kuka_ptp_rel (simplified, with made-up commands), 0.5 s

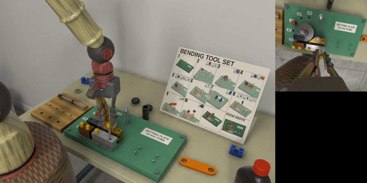R joints 6 -13 43 121 0 29 -35, 366 -33 158, -1 0 -100, 48 -88 0, 14. Torso joints 275. Base. Camera -3 -655 754, 53 65 -55, 76 -65 -3

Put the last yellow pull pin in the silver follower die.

PTP_REL {A1 0.08, A2 0.57, A3 0.59, A4 -0.18, A5 0.00, A6 -0.98, A7 -0.08}
GRIP(0.0)
